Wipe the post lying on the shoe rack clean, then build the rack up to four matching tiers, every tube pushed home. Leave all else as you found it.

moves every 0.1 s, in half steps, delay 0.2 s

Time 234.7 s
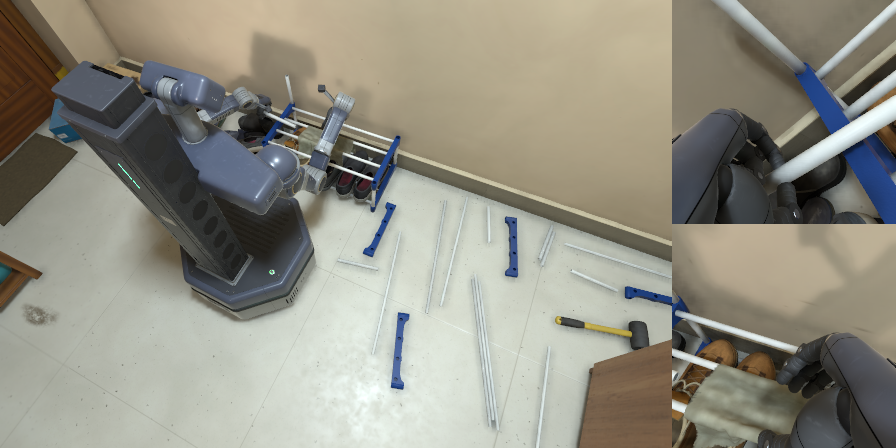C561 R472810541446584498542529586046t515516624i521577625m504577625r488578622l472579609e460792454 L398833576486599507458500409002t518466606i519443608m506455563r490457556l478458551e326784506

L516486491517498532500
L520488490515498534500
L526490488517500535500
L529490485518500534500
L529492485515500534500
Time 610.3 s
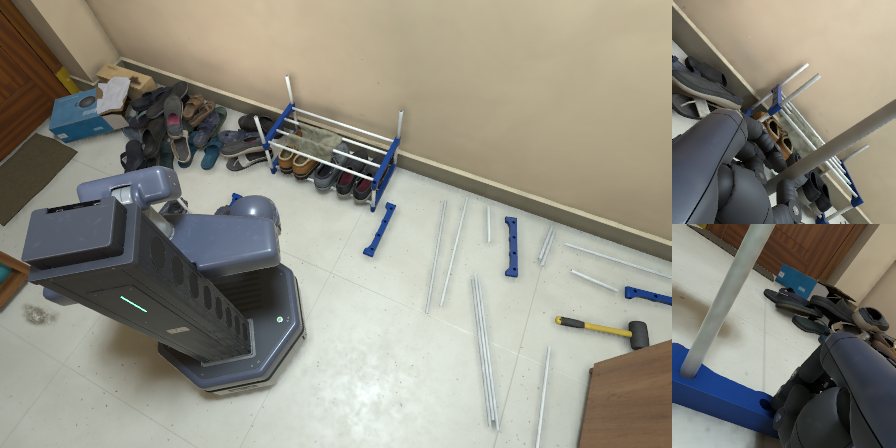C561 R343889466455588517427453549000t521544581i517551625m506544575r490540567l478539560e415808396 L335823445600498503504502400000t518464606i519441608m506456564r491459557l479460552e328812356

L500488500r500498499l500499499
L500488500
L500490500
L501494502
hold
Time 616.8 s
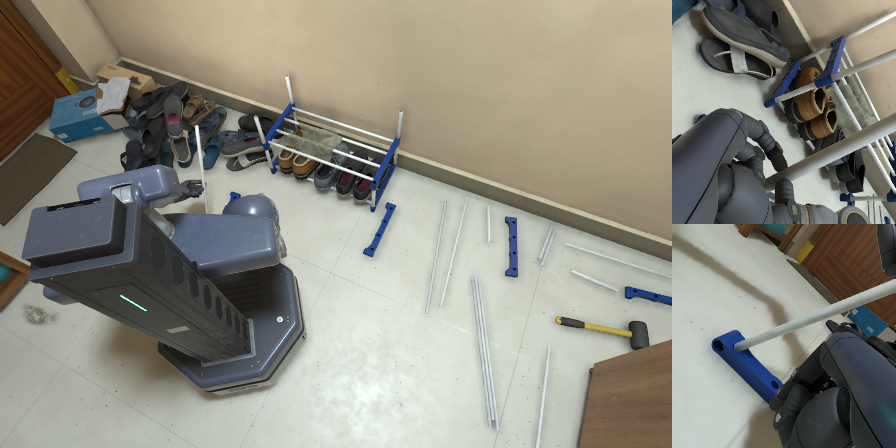C561 R359879460467594503406467508000t521544581i517548625m506544575r490540567l478539560e425810394 L346829472599510495500455411000t517463605i519441609m506455563r490457556l478458551e309808374

L504500505
L500498500502500499500t504483490i504519485
L487488472512500493500
L474480442526500488500
L466478428534500485500
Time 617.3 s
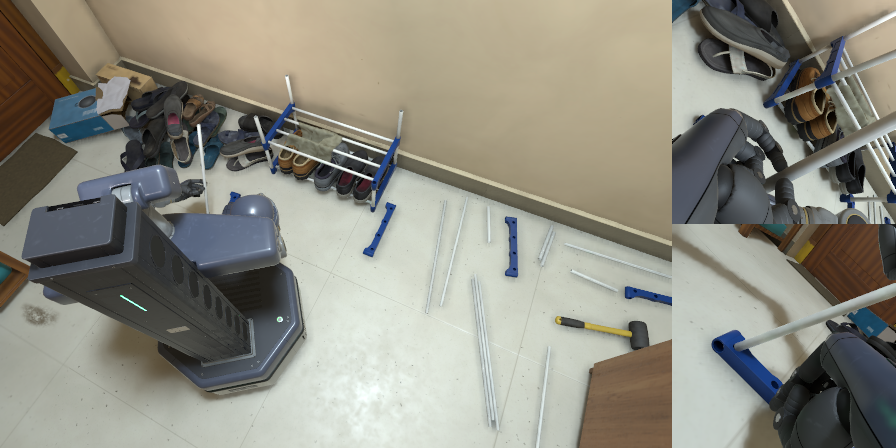C561 R359879460467594503406467508000t521544581i517548625m506544575r490540567l478539560e425810394 L347829473599510495500455411000t517463605i519441609m506455563r490457556l478458551e308807375

L464480422534500485500t502480487i504517489
L462486421534500485500
L466492425531502484500
L478496451520502490500
L490498477509502496500
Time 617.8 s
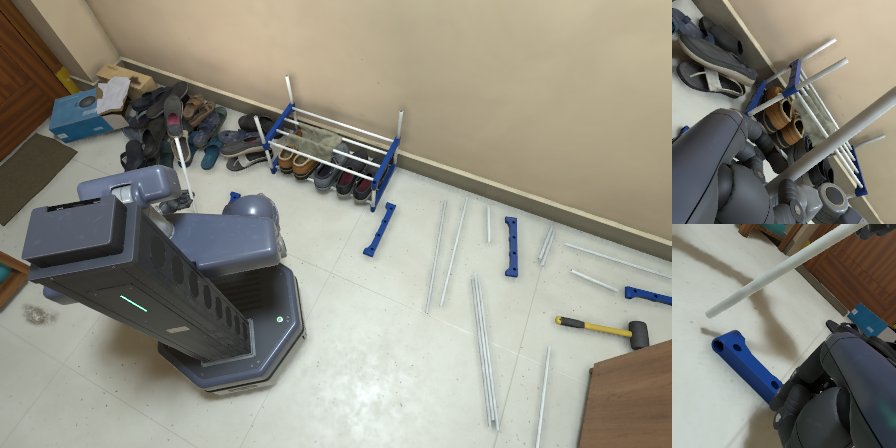C561 R359879460467594503406467508000t521544581i517548625m506544575r490540567l478539560e425810394 L338824454600498497497482402001t519464607i519442607m506455563r490457556l478458551e319811361

L497500492
L499504498
hold
hold
hold
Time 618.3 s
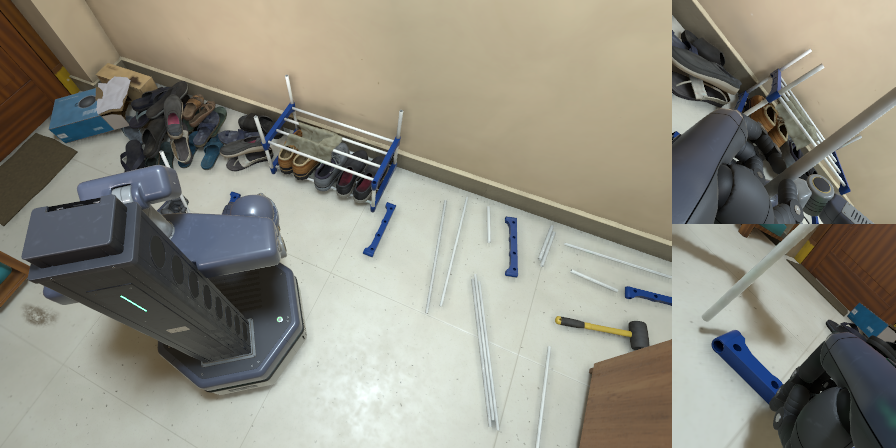C561 R359879460467594503406467508000t521544581i517548625m506544575r490540567l478539560e425810394 L335824447600494496495492400001t519464607i519442607m506455563r490457556l478458551e322812359

L500494500
L500490500
L502488503498500501500
L506486508497500502500
L511490522491500504500
L517498535486500508500
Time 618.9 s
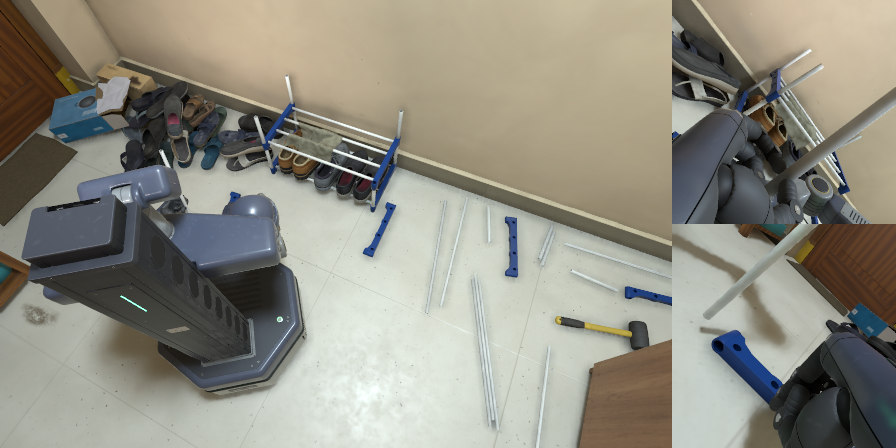C561 R359879460467594503406467508000t521544581i517548625m506544575r490540567l478539560e425810394 L335822448600494496495491401001t519464607i519442607m506455563r490457556l478458551e322812359

L521506544481500512500
L525508549480500513500e466494521
L525510553478500514500
L523510553478498514500
L525510549480500513500t501480486i504516490
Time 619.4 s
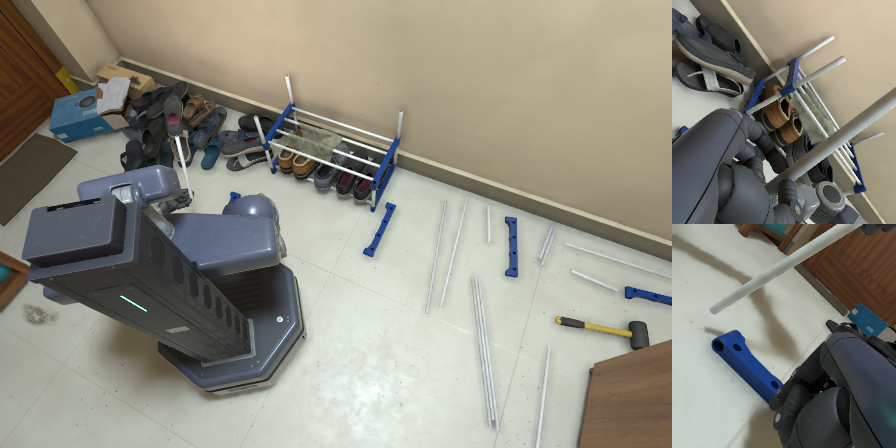C561 R359879460467594503406467508000t521544581i517548625m506544575r490540567l478539560e425810394 L340823458600501495495477403001t519464607i519442607m506455563r490457556l478458551e316811363

L522510546481500512500
L517506535486498511500
L511504522490498507500
L506500511
hold
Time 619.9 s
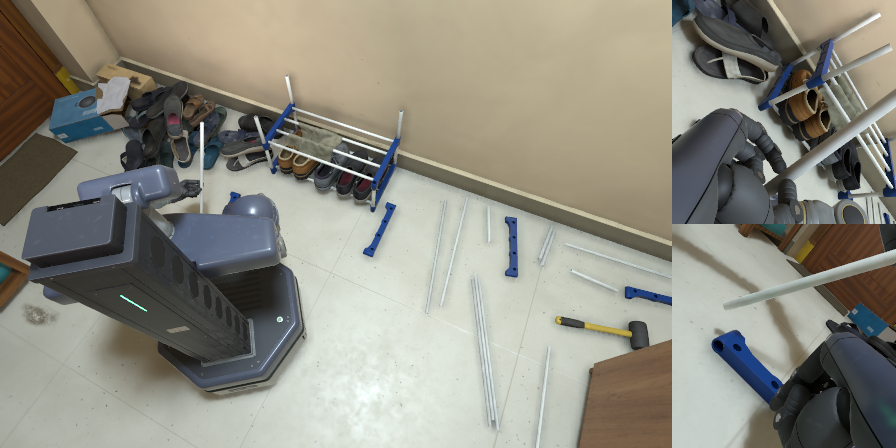C561 R359879460467594503406467508000t521544581i517548625m506544575r490540567l478539560e425810394 L346826471599512494499459409001t519464607i518442607m506455563r490457556l478458551e308808373

hold
hold
L499500498506500498500
L500500500512498493500
L502498499518498491500
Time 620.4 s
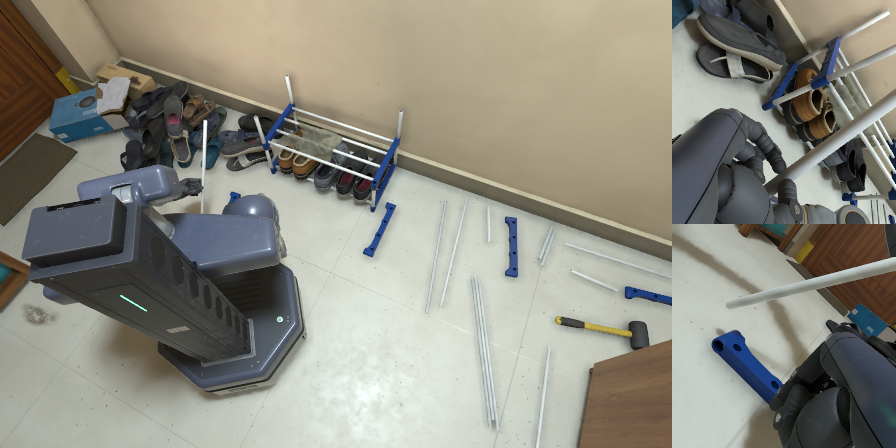C561 R359879460467594503406467508000t521544581i517548625m506544575r490540567l478539560e425810394 L346826472599513494500458409001t519464607i518442607m506455563r490457556l478458551e308807374

L500498500521498491500
L500502500517498492500
L502506499508500494500
L502504499503500498500
L500500500
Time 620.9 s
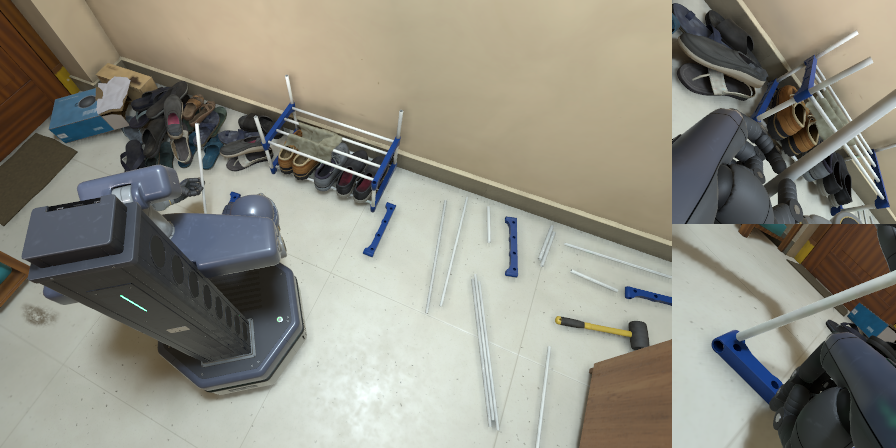C561 R359879460467594503406467508000t521544581i517548625m506544575r490540567l478539560e425810394 L346827472600506497499472404001t519464607i518442607m506455563r490457556l478458551e310808373

hold
hold
L497504500
L497508500
L500508500
L500506500
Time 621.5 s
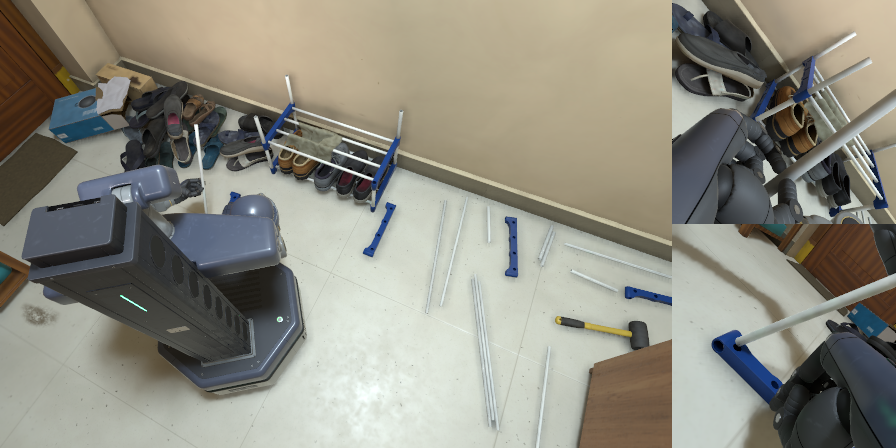C561 R359879460467594503406467508000t521544581i517548625m506544575r490540567l478539560e425810394 L346828472600505497499473404001t519464607i518442607m506455563r490457556l478458551e310808373

L500504500t500480485
hold
L501498502
L502500506
L502500506
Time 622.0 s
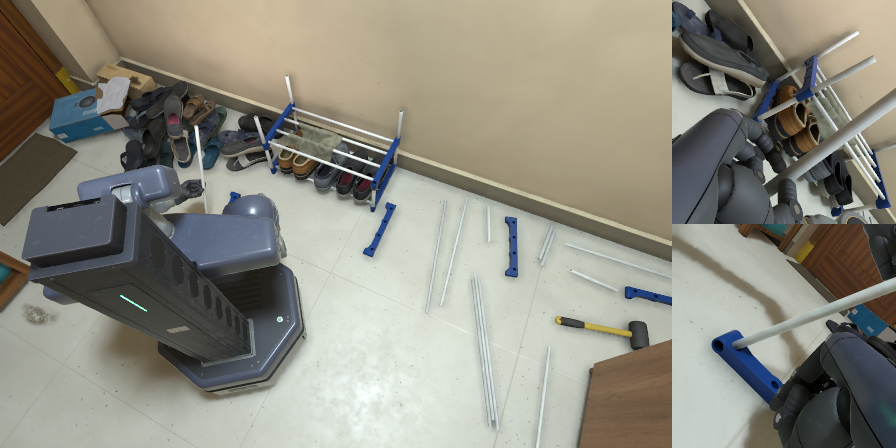C561 R359879460467594503406467508000t521544581i517548625m506544575r490540567l478539560e425810394 L346829472600505497498473404001t519464606i518442607m506455563r490457556l478458551e310808374

L500498500503500500500
L489488473514500495500
L475480444526500488500
L467478427532500486500
L466482423534502485500
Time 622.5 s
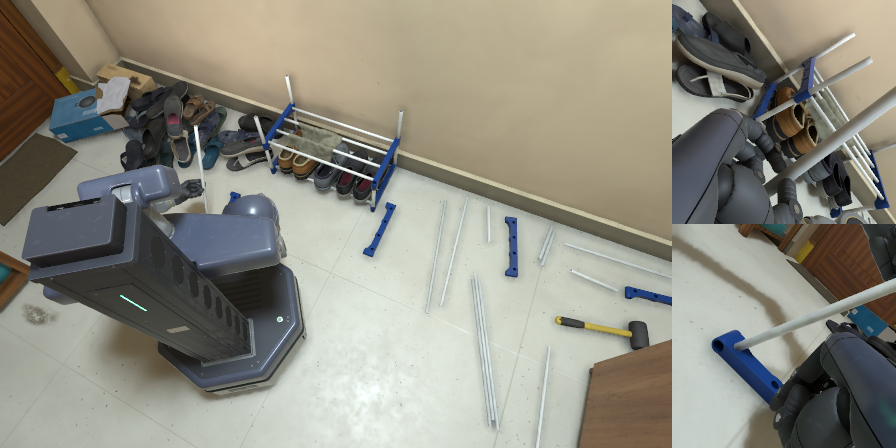C561 R359879460467594503406467508000t521544581i517548625m506544575r490540567l478539560e425810394 L345829471600504497498477403000t519464606i518442607m506455563r490457556l478458551e311808372

L467490420534502485500
L469496426532502486500
L480502450521502491500
L490506477
L498508491502502499500
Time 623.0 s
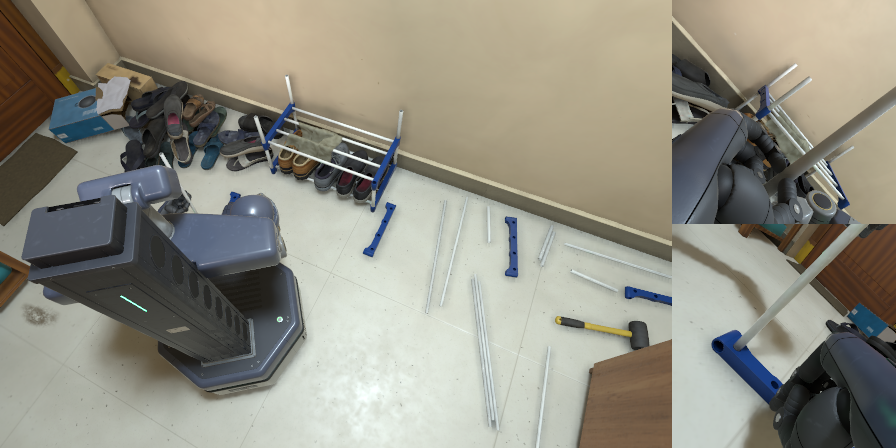C561 R359879460467594503406467508000t521544581i517548625m506544575r490540567l478539560e425810394 L336823451600491497497508400000t519464606i518442607m506455563r490457556l478458551e319811362

hold
L503508500
hold
hold
hold
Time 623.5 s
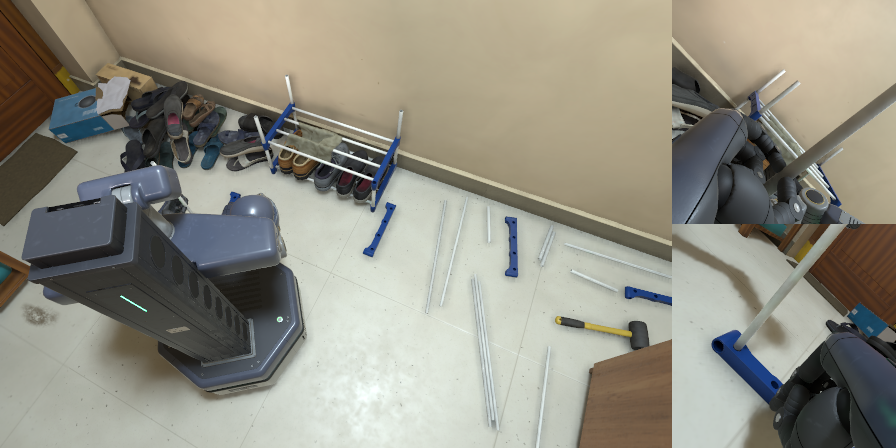C561 R359879460467594503406467508000t521544581i517548625m506544575r490540567l478539560e425810395 L335823448599490496497512401000t520463606i518442608m506455563r490457556l478458551e319811361

R494486505
R488468511500500503500 L503506498
R481444522499500506500 L503504498
R475426529499500506500 L503502498
R469414536499500506500 L503500498
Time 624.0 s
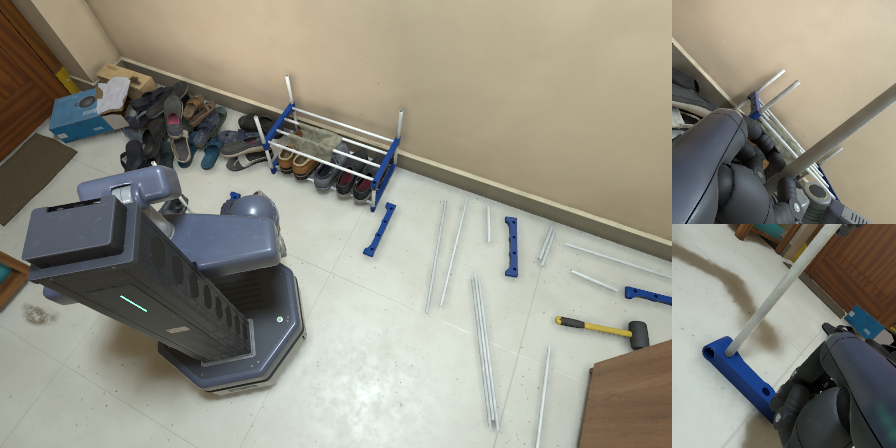C561 R357875461465594503407465508000t521544581i517548625m506544575r490540567l478539560e425810395 L335823448599490496497512401000t520463606i518442608m506455563r490457556l478458551e319811361

R469410536498500507500
R469408536499500508500
R470406533499500508500
R472404526498500507500 L502500499501500502500
R474404519496500505500
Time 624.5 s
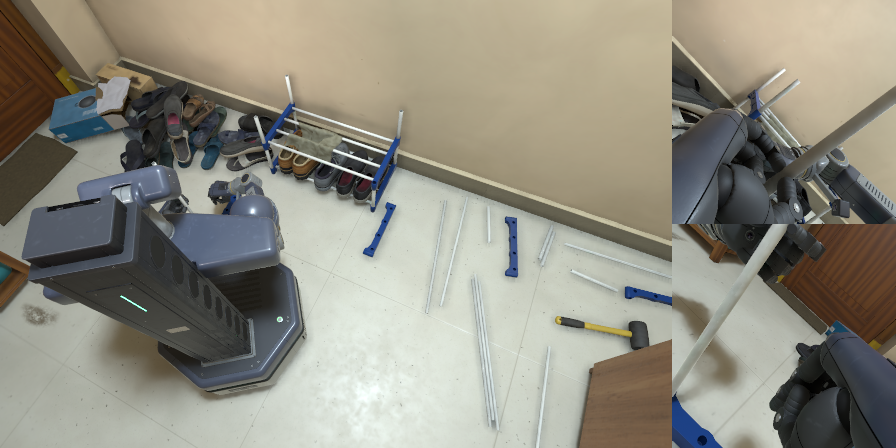C561 R348851471459591502409459509000t521544581i517548625m506544575r490540567l478539560e423808401 L335823448599490496497512401000t519463606i518442608m506455563r490457556l478458551e320812361

R476402515498500504500 L500500500
R477400510498500504500 Lt499482486i504517489
R478398507498500504500
R479398506498498504500
R483400500
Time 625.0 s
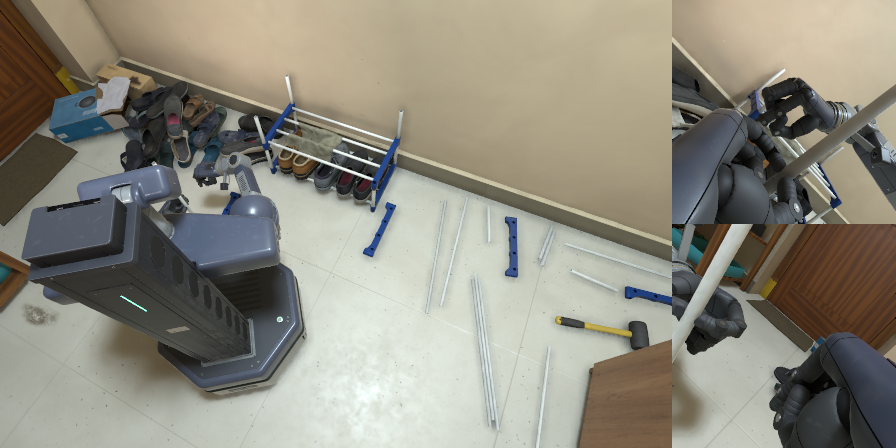C561 R341823476456590500411456510000t521544581i517548625m506544575r490540567l478539560e420804408 L335823448599490496497512401000t519463606i518442608m506455563r490457556l478458551e320811361

R487400492498500501500
R488398484497502502500
R488398481
R491398479498502501500
R493400475497504500500
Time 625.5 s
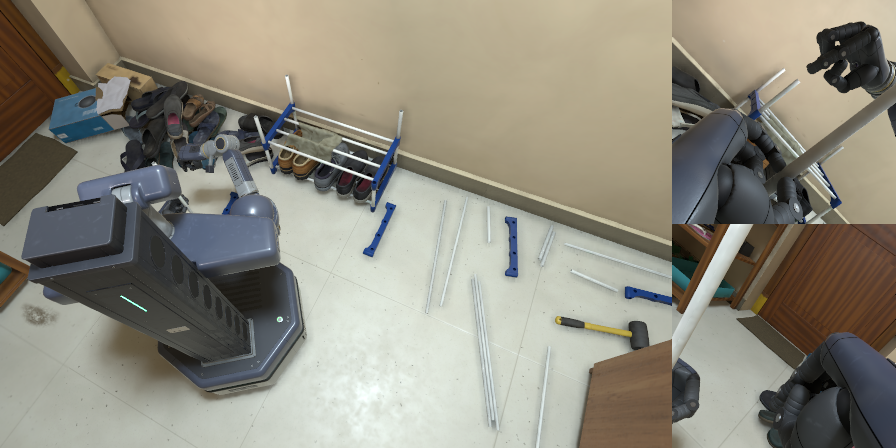C561 R337795474454589498412454511000t521544581i517548625m506544575r490540567l478539560e416799416 L335823448599490496497512401000t519463606i518442608m506455563r490457556l478458551e320811361

R495402466499504498500
R500404460499504498500
R503408455499506498500
R504410452499506498500
R506412445499508498500
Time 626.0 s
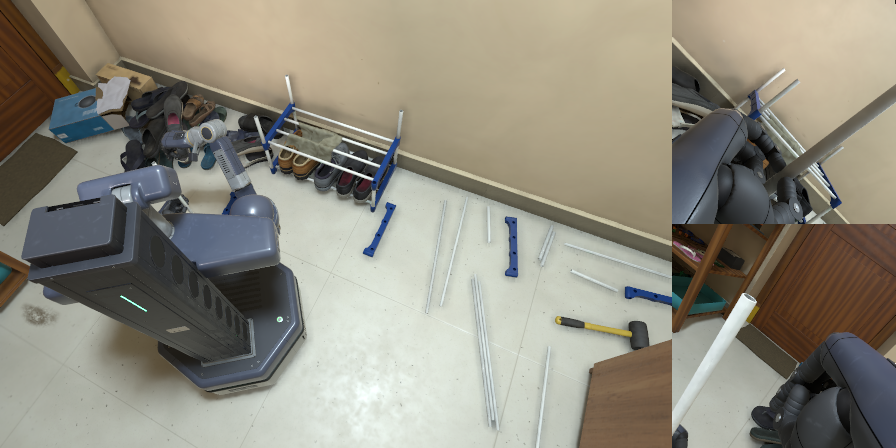C561 R336768465455589499412455516000t521544581i517548625m506544575r490540567l478539560e411793423 L335823448599490496497512401000t519463606i518442608m506455563r490457556l478458551e320811361

R511416442500510500500
R508430441498510501500
R505446446498510501500
R495474464500508500500 Lt498482486i504518489
R487498482
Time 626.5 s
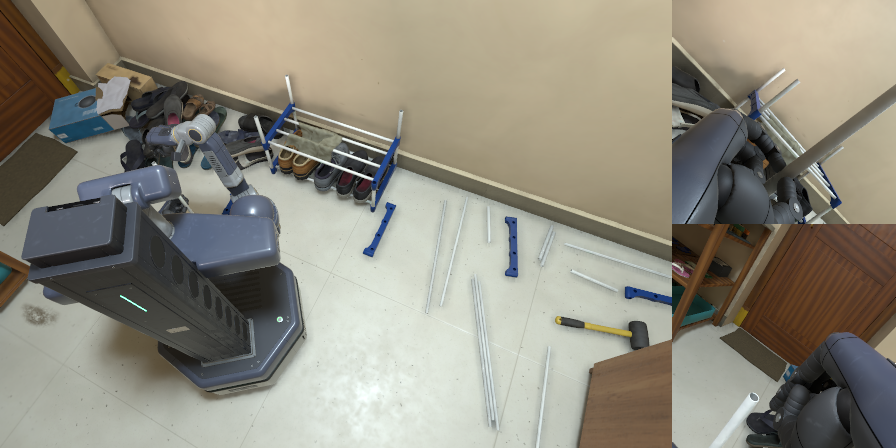C561 R337747450455589502414455524000t521544581i517548625m506544575r490540567l478539560e405785429 L335823448599490496497512401000t519463606i518442608m506455563r490457556l478458551e320811361

R485514494499502498500
R488518501
R491510502
R497502500
hold
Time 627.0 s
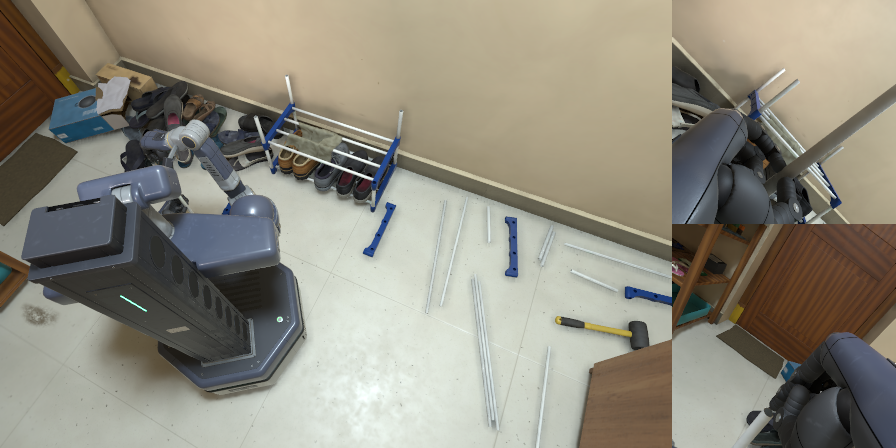C561 R334747447456589504414456527000t521544581i517548625m506544575r490540567l478539560e403785428 L335823448599490496497512401000t519463606i518442608m506455563r490457556l478458551e320811361

hold
R494506505
R487512510
R488516507
R494516502
R498514501
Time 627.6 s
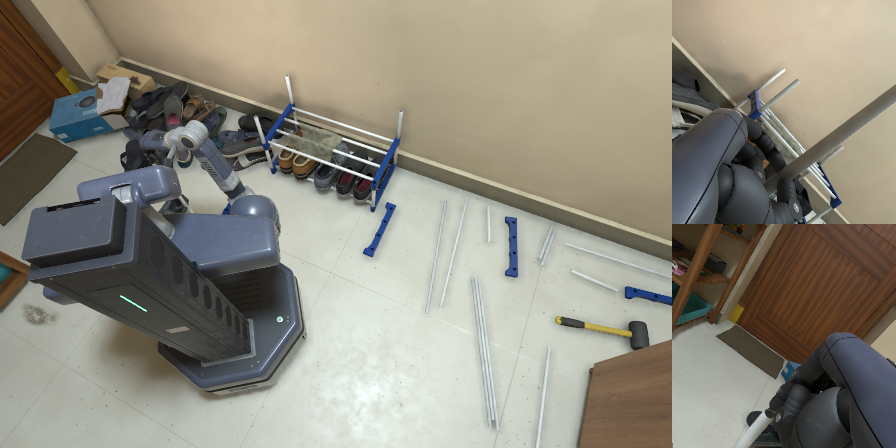C561 R333749448455589504414456527000t521544581i517548625m506544575r490540567l478539560e403785427 L335823448599490496497512401000t519463606i518442608m506455563r490457556l478458551e320811361

R500512500
hold
hold
R500498500i500498499
R500486500
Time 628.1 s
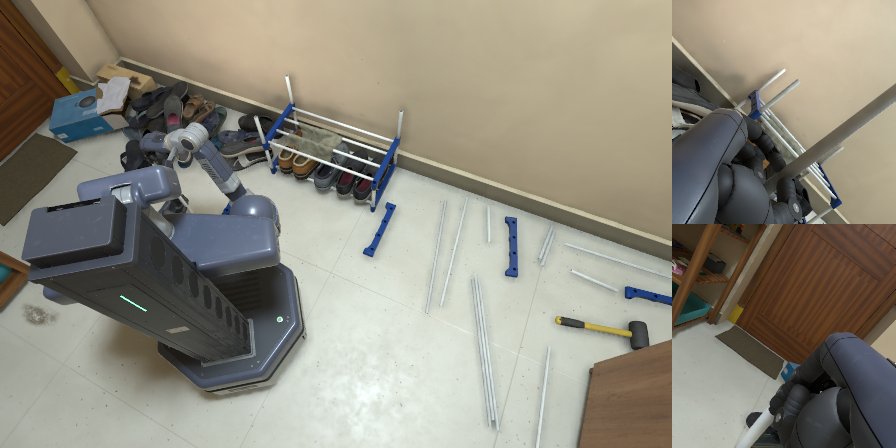C561 R332751449455589504415455527000t521544581i517549625m506544575r490540567l478539560e404787426 L335823448599490496497512401000t519463606i518442608m506455563r490457556l478458551e320811361

R504482499500498500500
R510488503502498499500
R518528507502498499500i500501501
R523570507500496497500
R527596509501494494500i500502501 Lt497483487i504518488
